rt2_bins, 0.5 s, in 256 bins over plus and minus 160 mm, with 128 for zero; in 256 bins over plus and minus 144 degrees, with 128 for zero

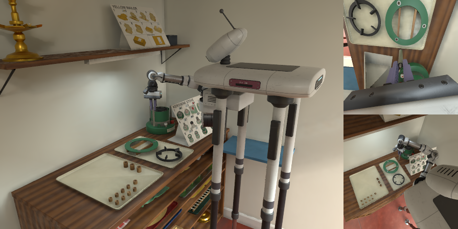R 692 -34 1112, 0 0 -100, 93 37 0, 13. Base. Camera -400 1225 1613, 57 -76 -31, -80 -59 -2

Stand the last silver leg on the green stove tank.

0 171 46 126 128 128 130 255 128 128 128
